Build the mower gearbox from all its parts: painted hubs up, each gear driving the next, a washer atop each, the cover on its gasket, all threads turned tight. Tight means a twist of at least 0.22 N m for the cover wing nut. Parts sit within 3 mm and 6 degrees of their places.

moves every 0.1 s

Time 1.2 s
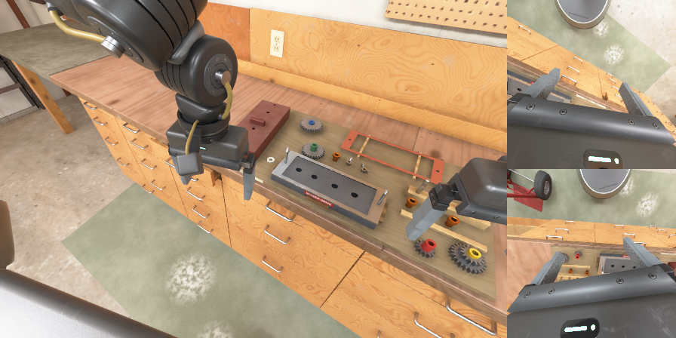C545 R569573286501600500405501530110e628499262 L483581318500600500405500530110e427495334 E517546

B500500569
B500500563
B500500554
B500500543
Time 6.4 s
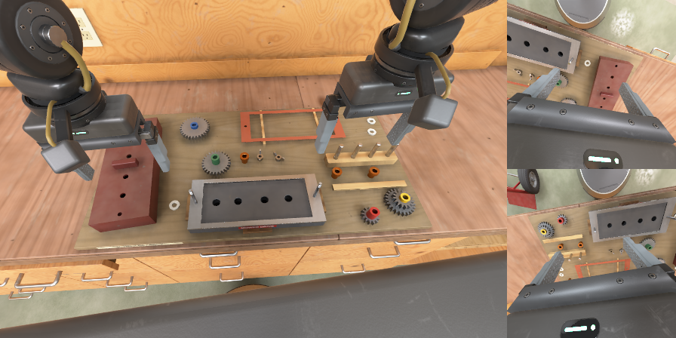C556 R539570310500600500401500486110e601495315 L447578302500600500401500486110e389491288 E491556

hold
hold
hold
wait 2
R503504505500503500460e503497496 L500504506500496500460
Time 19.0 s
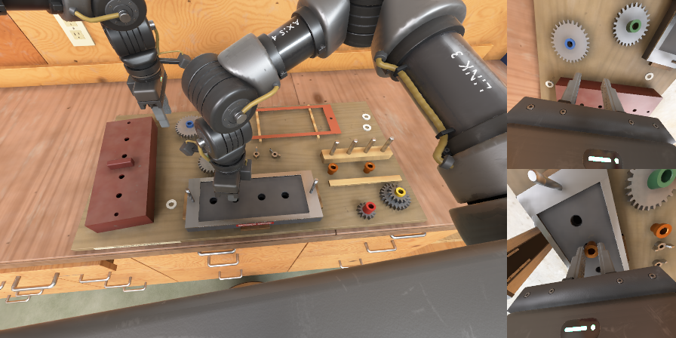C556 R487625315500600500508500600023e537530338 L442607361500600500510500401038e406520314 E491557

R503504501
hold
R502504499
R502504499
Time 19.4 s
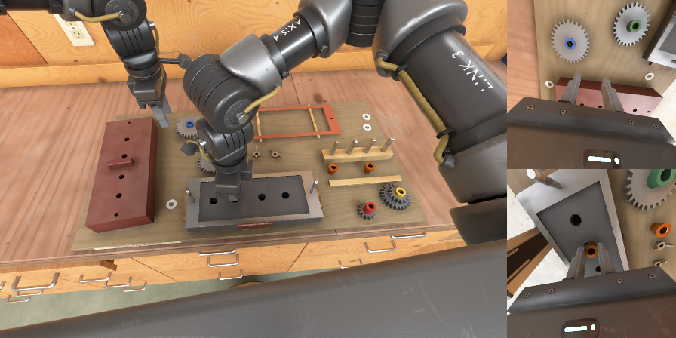C556 R487625315500600501508499600023e537530338 L442607361500600500510500401038e406519314 E491557

R502504498
R501504498
R499504498
hold
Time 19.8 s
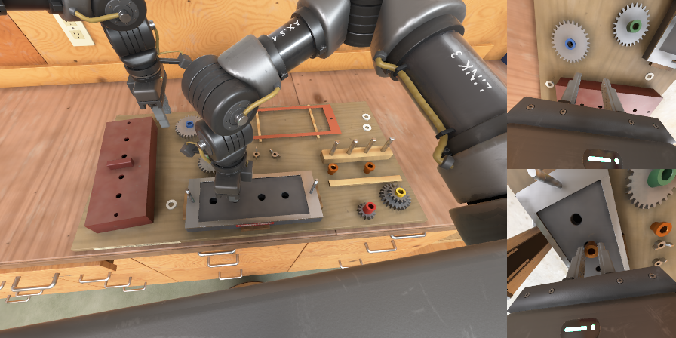C556 R487625315501600501508499600023e536530338 L442607361500600500510500401038e406519314 E491557

R497503499
R497504499
R497504500
R497504501
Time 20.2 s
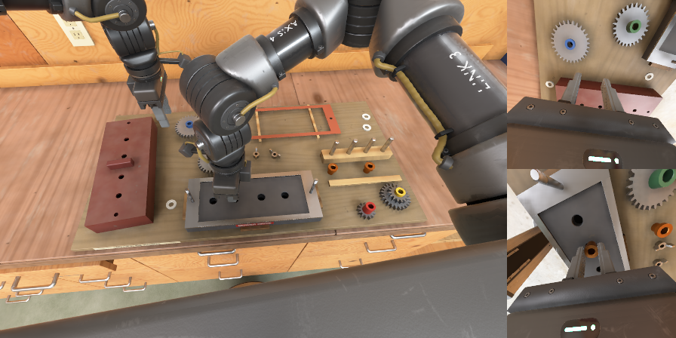C556 R486625315501600500508500600023e536530338 L442607361500600500510500401038e406519314 E491557

R497504502
R499503503
R500504503
R501504503
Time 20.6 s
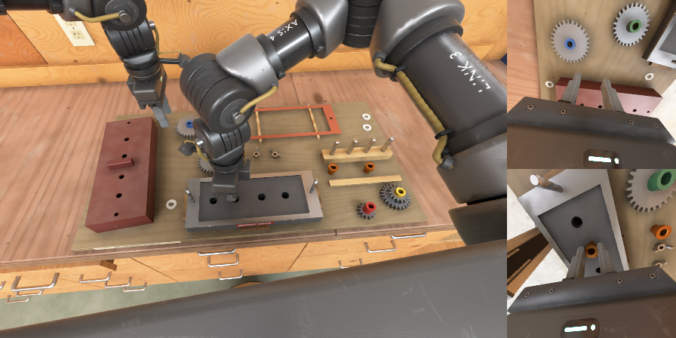C556 R486625315500600500508500600023e536530338 L442607361500600500510500401038e406519314 E491557

R502504503
R503504503
R504504503
R504504502
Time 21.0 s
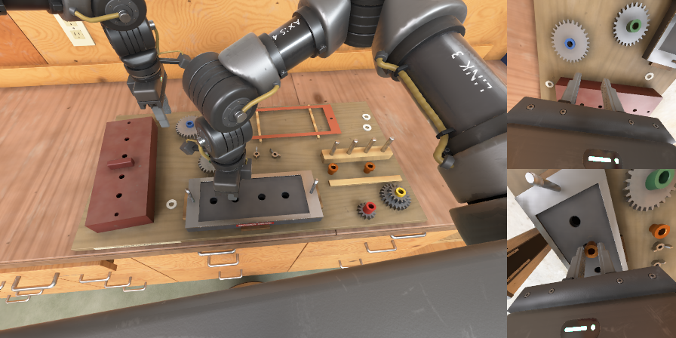C556 R487625316500600500508500600023e537530338 L442607361500600500510500401038e407519314 E491557

R504504500
R504504499
hold
R502504498
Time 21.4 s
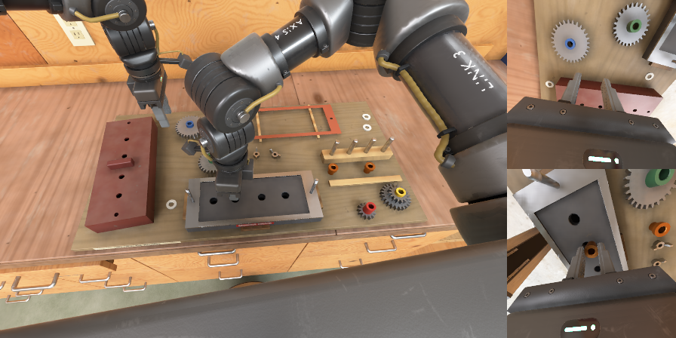C556 R488625316500600500508500600023e538530338 L442607361500600500510500401038e407519314 E491557

R502504498
R501504497
R501504497
R500504497
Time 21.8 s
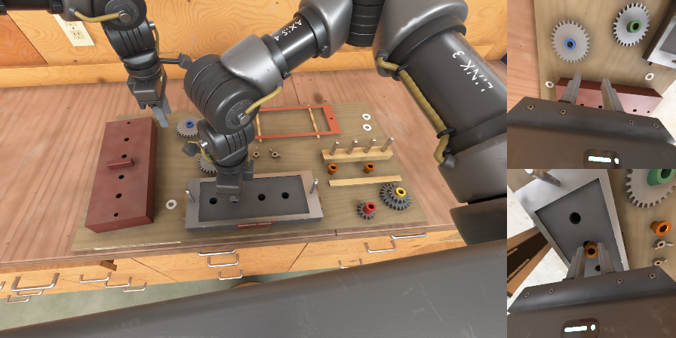C556 R488625315500600501508499600023e537530338 L442607361500600500510500401038e406519314 E491557

R499503497
R499504497
R498504497
hold
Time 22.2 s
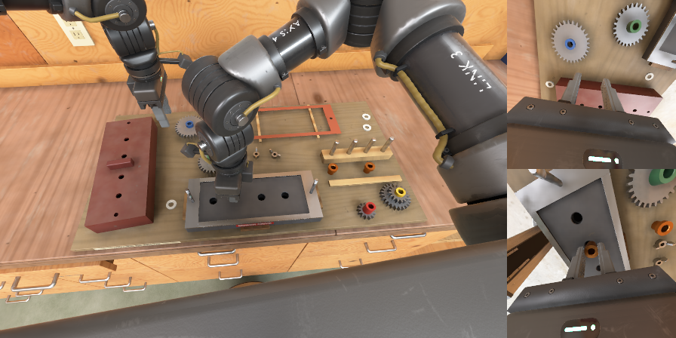C556 R487625314501600501508499600023e536530338 L442607361500600500510500401038e406519314 E491557

R497503498
R497503499
R497504500
R497504501
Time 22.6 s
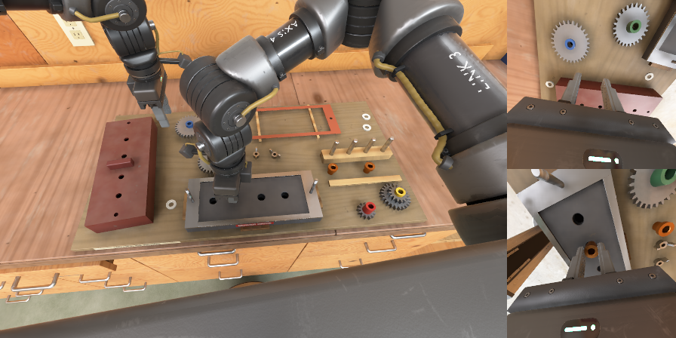C556 R487625314501600500508500600023e536530338 L442607361500600500510500401038e406519314 E491557

hold
R495504501
R495504502
R494503503
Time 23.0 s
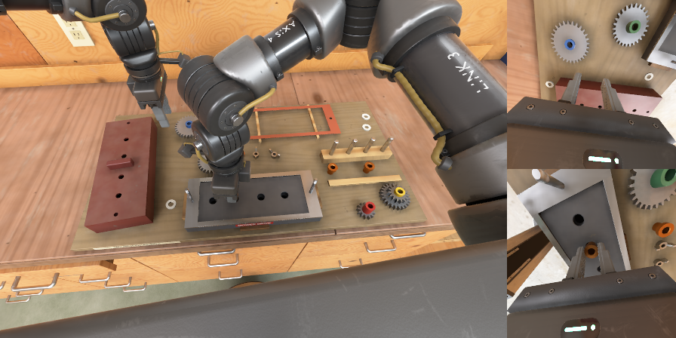C556 R486625315501600500508500600024e535530338 L442607361500600500510500401038e406519314 E491557

R494504504
hold
R496504504
R497504505
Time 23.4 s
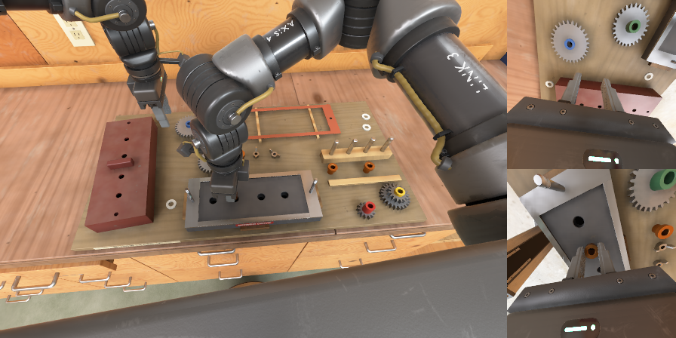C556 R486625315501600499508500600023e535530338 L442607361500600500510500401038e406520314 E491557

R498504507
hold
R501503503
R503504501
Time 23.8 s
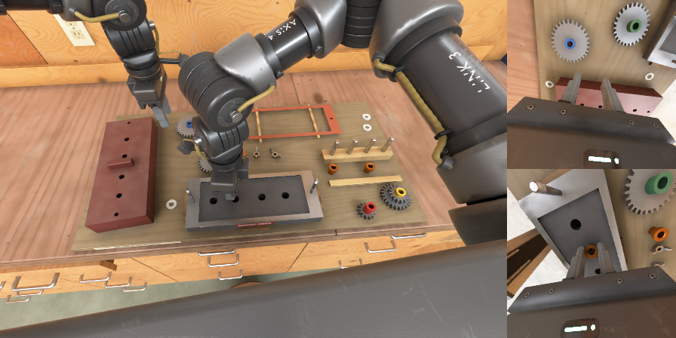C556 R485625316500600500508500600023e536530338 L442607361500600500510500401038e406519314 E491557

R504504501
R505504500
R505504500
hold
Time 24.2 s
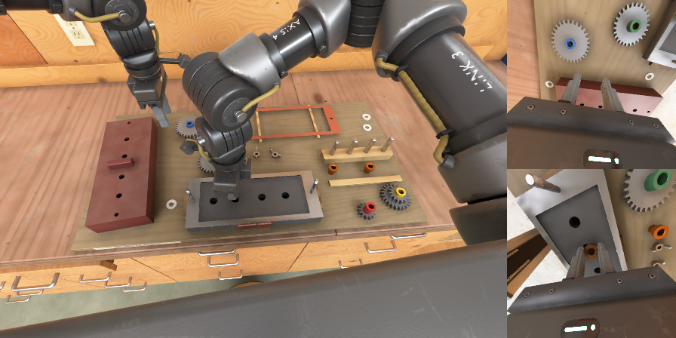C556 R487625316500600500508500600023e537530338 L442607361500600500510500401038e407519314 E491557

R504504500
hold
R503504499
R503504500
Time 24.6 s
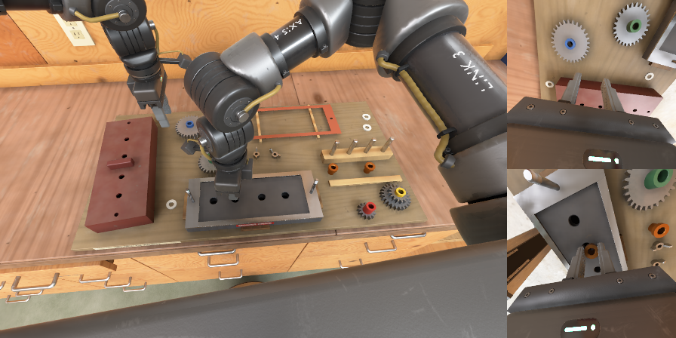C556 R487625316500600501508499600023e538530338 L442607361500600500510500401038e407519314 E491557

hold
R503504499
hold
R503504499
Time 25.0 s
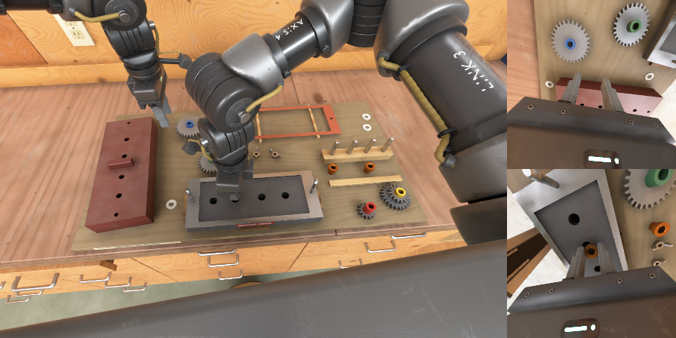C556 R488625316500600501508499600023e538530338 L442607361500600500510500401038e407519314 E491557

R502504499
R502504498
R502504498
R501504497
hold
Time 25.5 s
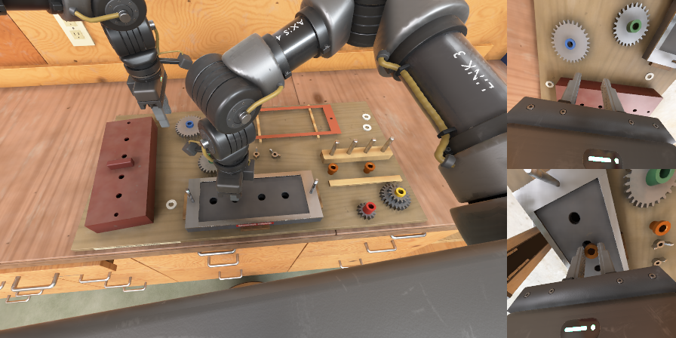C556 R488625315500600501508499600023e538530338 L442607361500600500510500401038e406519314 E491557

hold
R500504497
R500504496
hold
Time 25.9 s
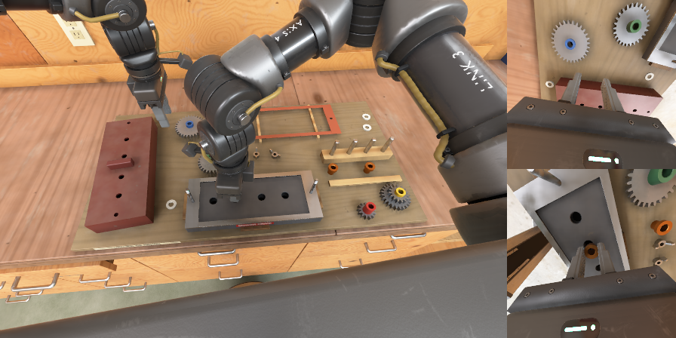C556 R488625315500600501508499600023e537530338 L442607361500600500510500401038e406519314 E491557

R499503498
R499503499
R499504500
hold
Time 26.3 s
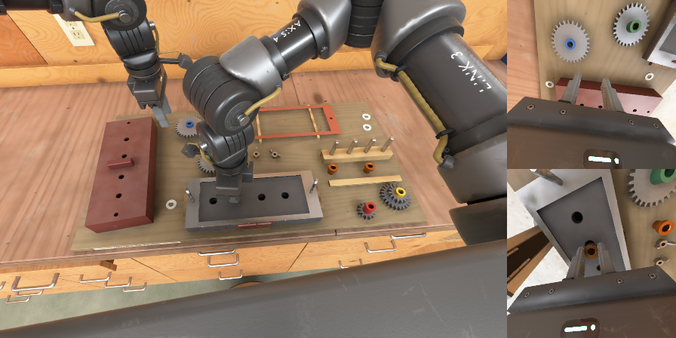C556 R488625314500600500508500600023e537530338 L442607361500600500510500401038e406519314 E491557

R500505500
hold
R499504501
R498504500
hold
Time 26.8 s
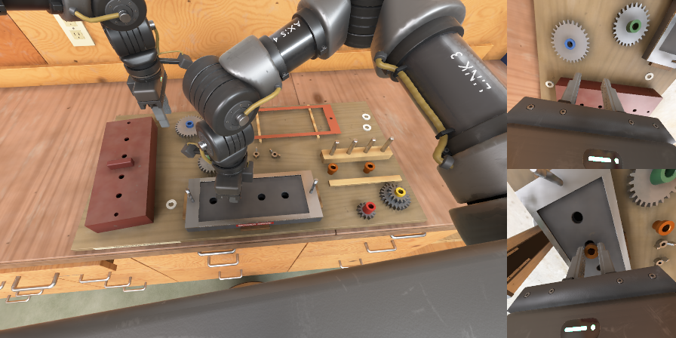C556 R488625314501600500508500600023e537530338 L442607361500600500510500401038e406520314 E491557

R497504500
R499503501
R500503501
R501503501
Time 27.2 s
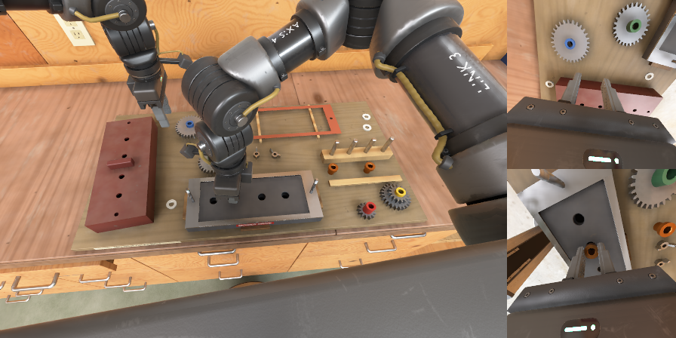C556 R487625314500600500508500600023e537531338 L442607361500600500510500401038e407519314 E491557

R501504501
R501504500
R501505501
R501505501
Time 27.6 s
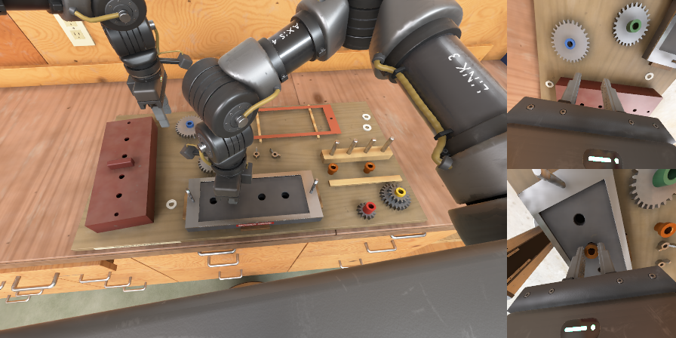C556 R487625314500600500508500600023e537531338 L442607361500600500510500401038e407519314 E491557

R501505501
hold
R501504500
R501504500499500500500
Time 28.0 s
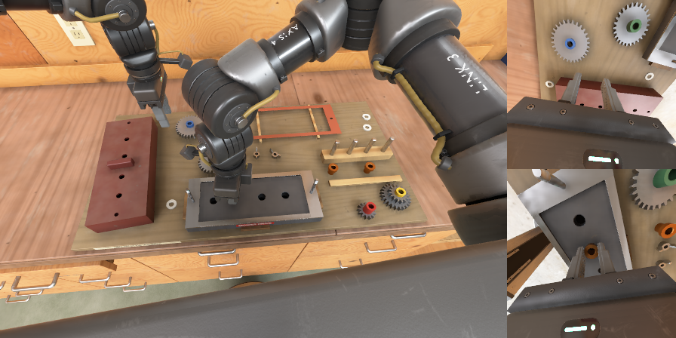C556 R487626314500600500508500600023e536531338 L442607361500600500510500401038e407519314 E491557

hold
hold
R501502500
R501503500500501500500
R501504500
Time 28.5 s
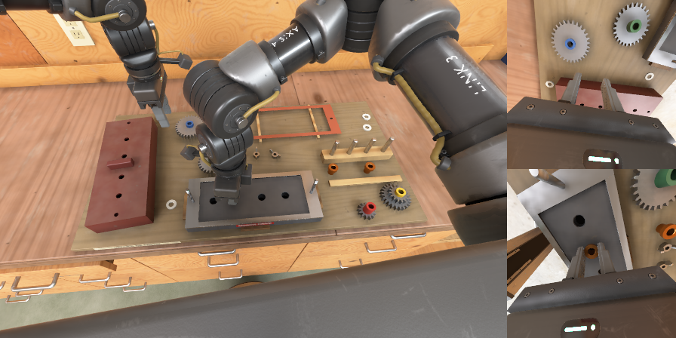C556 R487626314499600499508501600023e537532338 L442607361500600500510500401038e407519314 E491557

R500504500500500501500
R500505500
hold
R500504500
R500504500500500500500
hold
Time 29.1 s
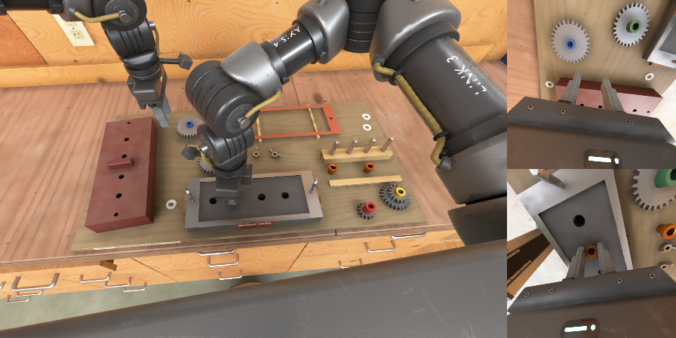C556 R487627314498600500508500600023e537532338 L442607361500600500510500401038e406519314 E491557

hold
R500501500
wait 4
R500502500
R500503500
R500505500
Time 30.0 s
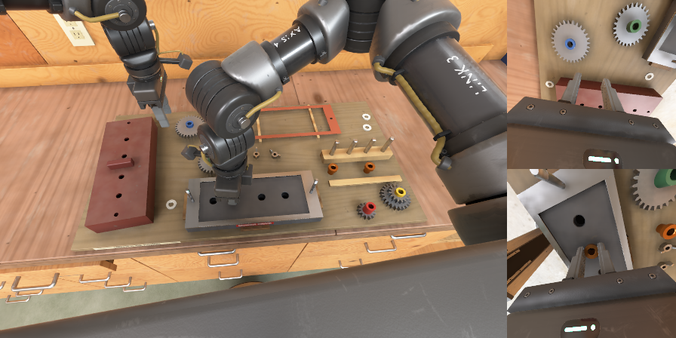C556 R487627314498600500508501600023e537533338 L442607361500600500510500401038e406519314 E491557

R500507500
R500509500
R500501501
hold
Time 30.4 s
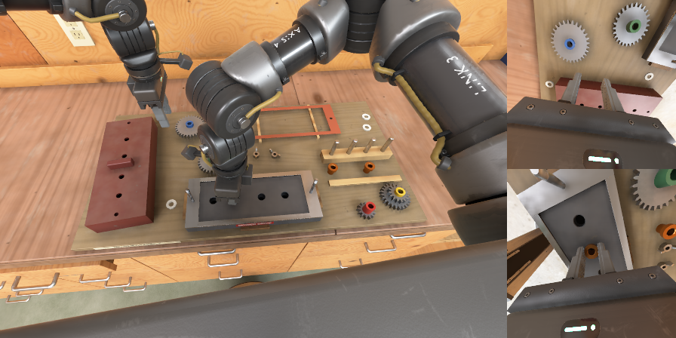C556 R487627314498600500508501600023e537533339 L442607361500600500510500401038e406519314 E491557

hold
hold
hold
hold
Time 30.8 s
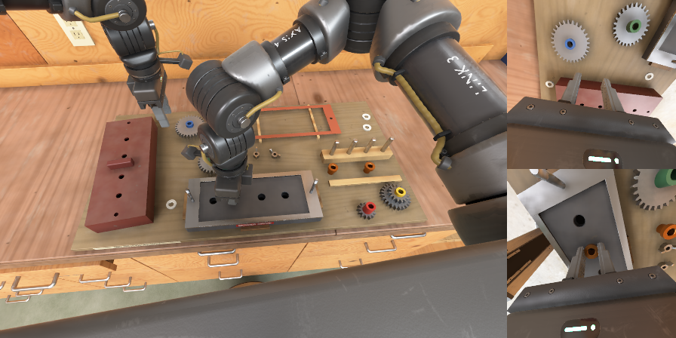C556 R487627314498600499508501600023e537533339 L442607361500600500510500401038e406519314 E491557

R500496500501500499500
R501491500501500498500
R501491501
R501495502500500499500
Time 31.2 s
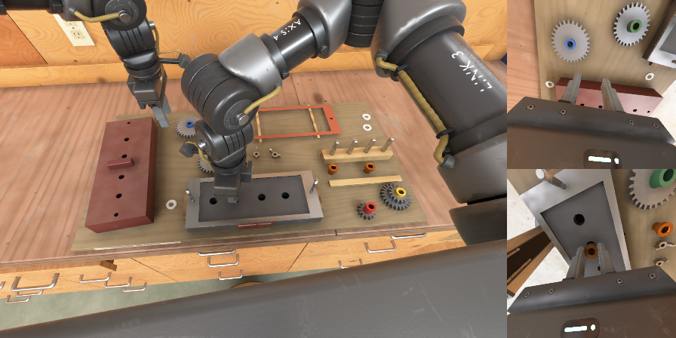C556 R487624314500600500508500600023e537530338 L442607361500600500510500401038e407519314 E491557

R500498503
R500498503
hold
hold
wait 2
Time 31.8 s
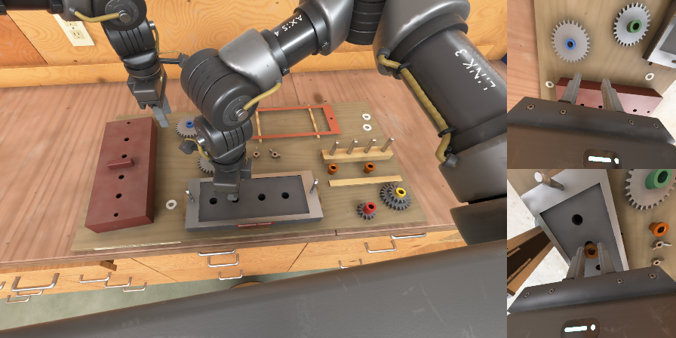C556 R487623315500600500508500600023e537529338 L442607361500600500510500401038e406519314 E491557

hold
R500501500500500501500
R500501500500500503500
R500501500500500505500
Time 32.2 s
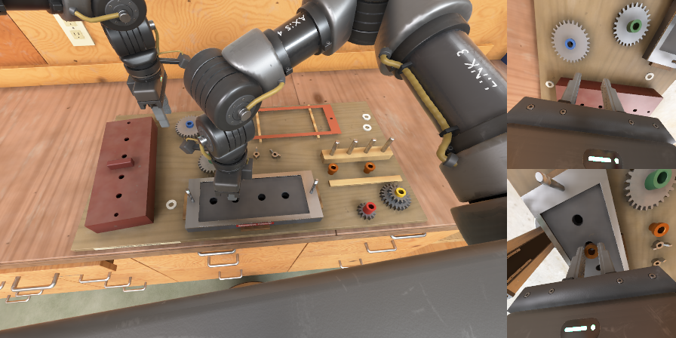C556 R487623315497600500508500600023e538529338 L442607361500600500510500401038e407519314 E491557

R500501500500500505500
R501501500501500505500
R500501500501500505500
R500501499500500505500
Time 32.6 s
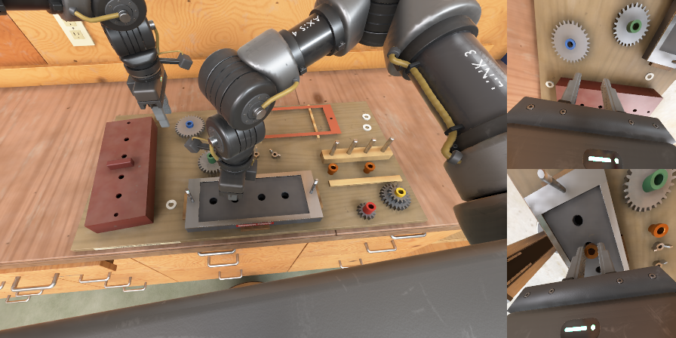C556 R487623315490600501508500600023e543531339 L442607361500600500510500401038e406519314 E491557

R499500500500500505500
R500501500500500505500
R500501500500500505500
hold
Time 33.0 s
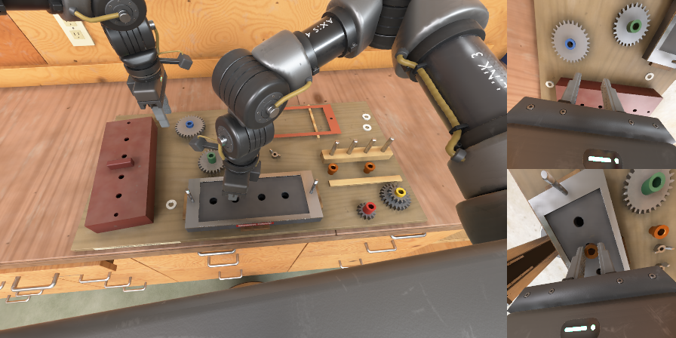C556 R487623315484599501508500600023e547532340 L442607361500600500510500401038e406519314 E491557

hold
hold
hold
hold
hold
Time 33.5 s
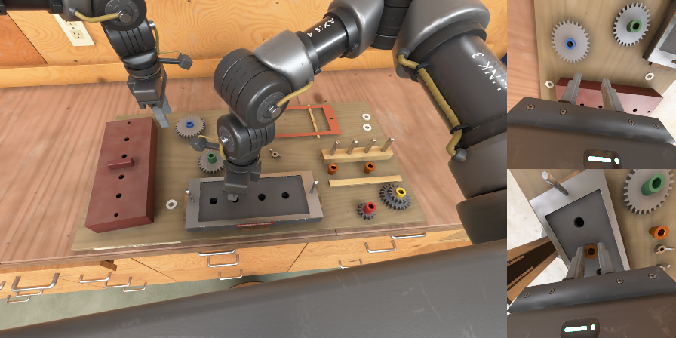C556 R487623315483599501508500600023e548533341 L442607361500600500510500401038e406519314 E491557

hold
R500502500
R500503500
R500504500
R500504500
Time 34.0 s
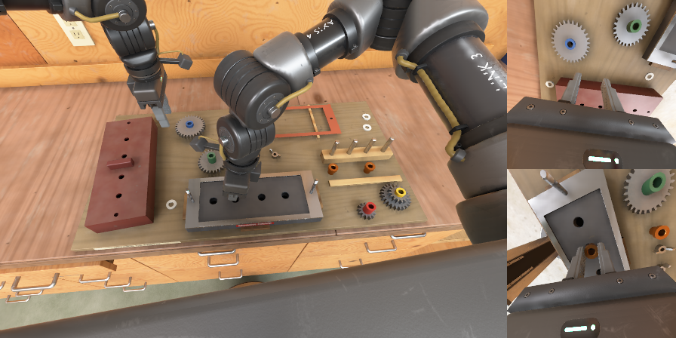C556 R487623315483599501508500600023e548533341 L442607361500600500510500401038e406519314 E491557

R500505500
R500506500
R500506500
R500506500
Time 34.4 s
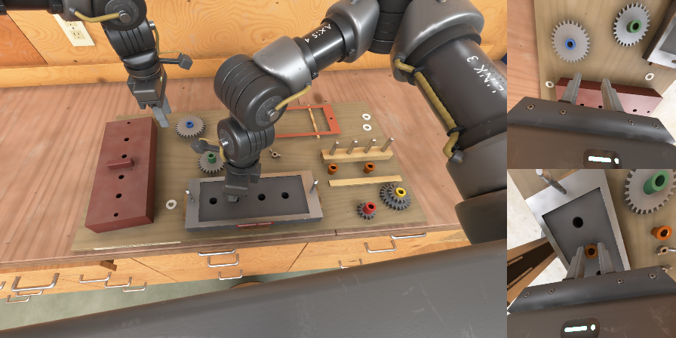C556 R487625315483599501508500600023e548534341 L442607361500600500510500401038e406519314 E491557

R500508500
R500501500
hold
hold
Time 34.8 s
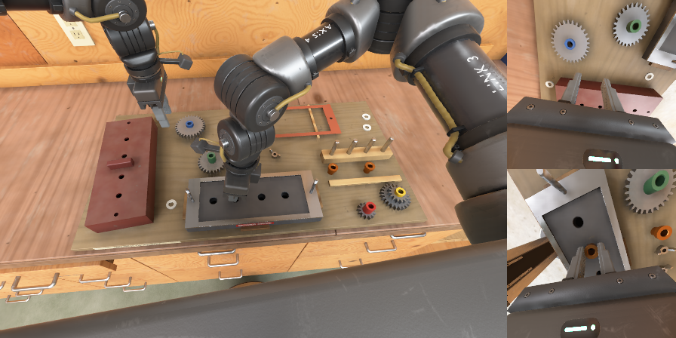C556 R487625315483599501508500600023e548534341 L442607361500600500510500401038e406520314 E491557

hold
hold
hold
R500499500
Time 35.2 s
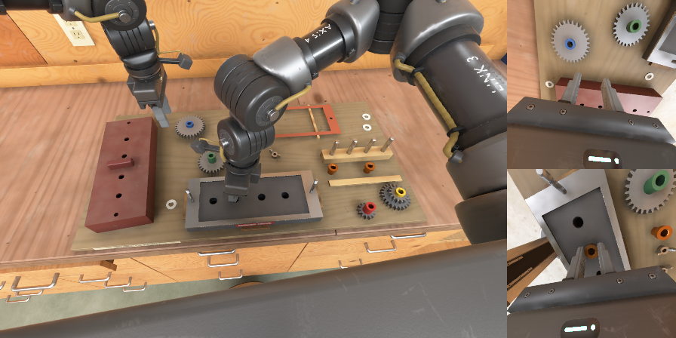C556 R487625315483599501508500600023e548535341 L442607361500600500510500401038e406519314 E491557

R500497500
R500495500
R500496499
R500498499
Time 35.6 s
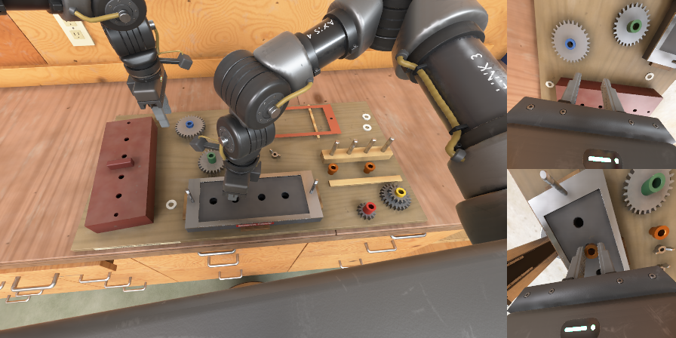C556 R487623315483599501508500600023e548533341 L442607361500600500510500401038e406519314 E491557

hold
hold
hold
hold
R501501498
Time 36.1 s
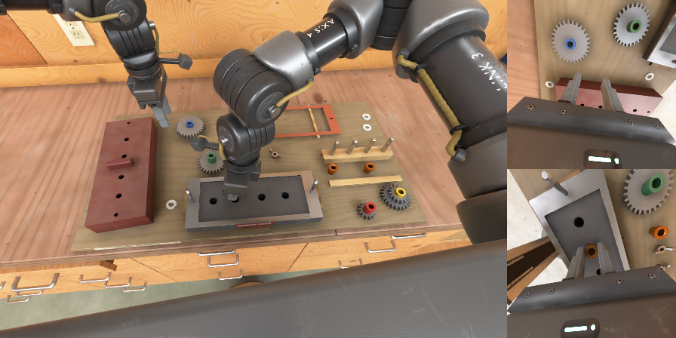C556 R487623315483599501508500600023e548533341 L442607361500600500510500401038e406519314 E491557

R501501497
R501501496
R501501496
hold
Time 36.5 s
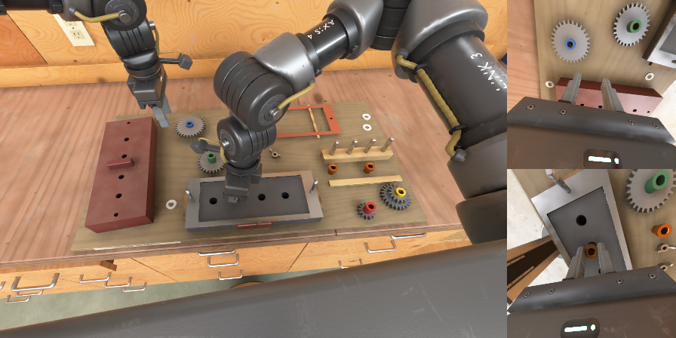C556 R487623313483599501508500600023e548533341 L442607361500600500510500401038e406519314 E491557

hold
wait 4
R500502500
R500503500
R501504500
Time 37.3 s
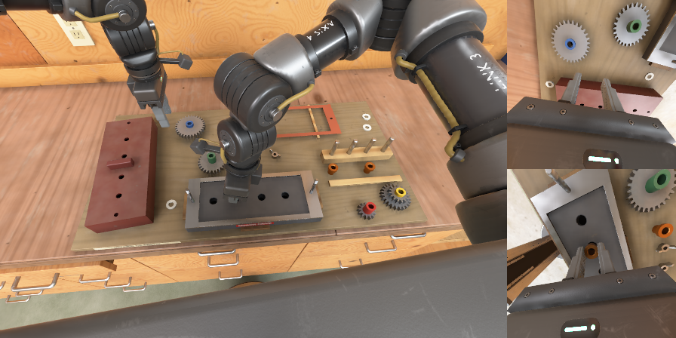C556 R487623313483599501508500600023e547533341 L442607361500600500510500401038e406519314 E491557

R501505500
R500506500
R500506500
R500506500
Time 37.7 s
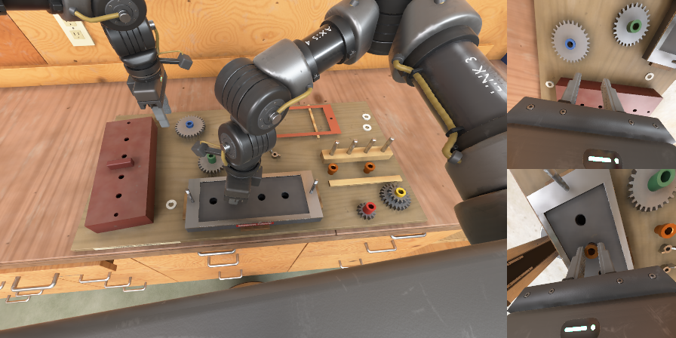C556 R487625313483599501508500600023e547535341 L442607361500600500510500401038e406519314 E491557

R500506500
R500506500
R500506500501500500500
R500506499
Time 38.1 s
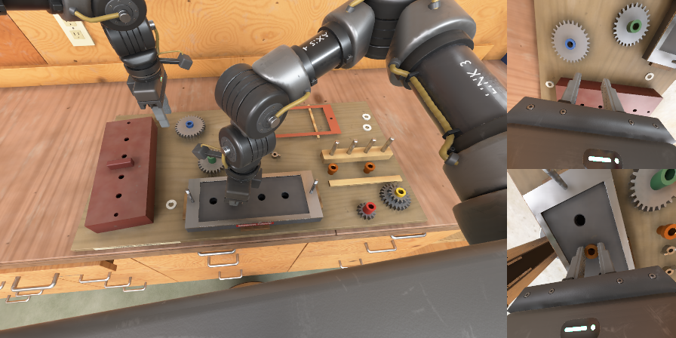C556 R487627313483599502508500600023e547537341 L442607361500600500510500401038e406519314 E491557

R500506499
R500506500
R500506500
R500506500
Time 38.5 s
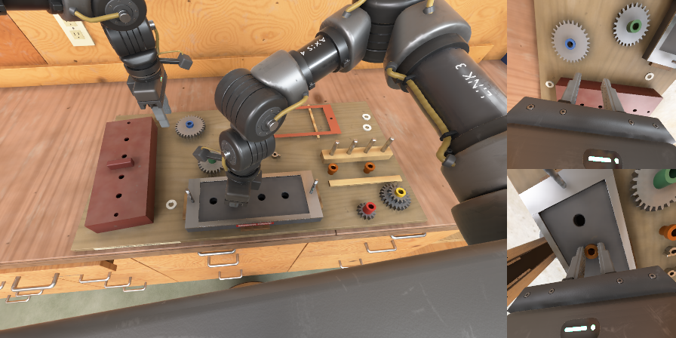C556 R487629313483599502508500600023e546538341 L442607361500600500510500401038e406519314 E491557

R500507500
R500501500
hold
hold
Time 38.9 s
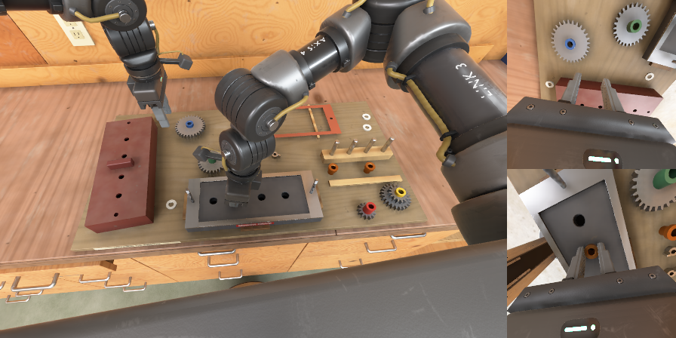C556 R487629313484599502508500600023e547538341 L442607361500600500510500401038e406519314 E491557

hold
hold
hold
R500501500500500500515
hold
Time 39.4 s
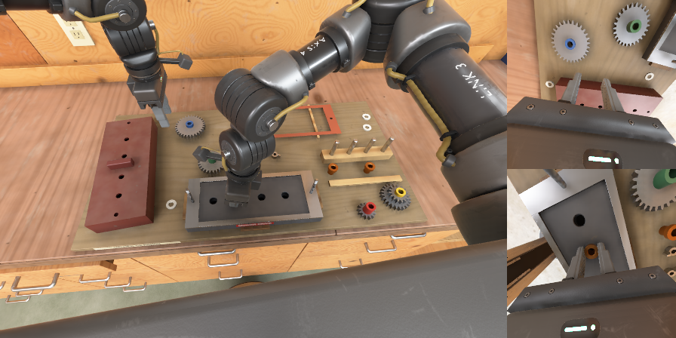C556 R487629313483599502508500600023e546538341 L442607361500600500510500401038e406519314 E491557

hold
hold
hold
hold
R500500500
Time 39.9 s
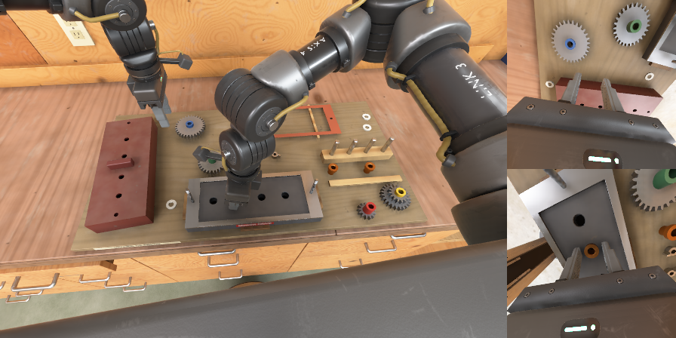C556 R487629313483599502508500600038e546538341 L442607361500600500510500401038e406519314 E491557

R500494500
R502486500
R510474502500502499500
R520466505500504499500
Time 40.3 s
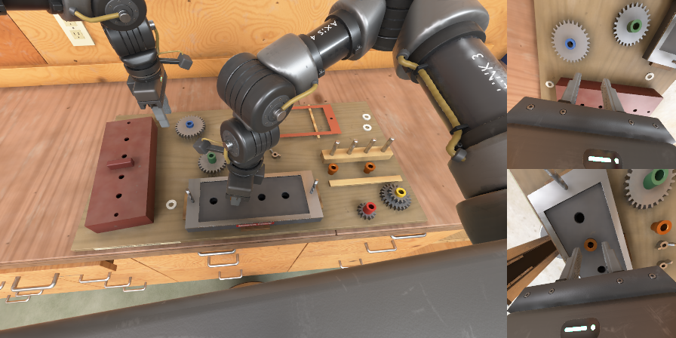C556 R490621314484599502509499600038e549533341 L442607361500600500510500401038e407519314 E491557

R535467509499507498500
R547474512499509498500
R555482514499511497500
R557488515499511497500e557483491
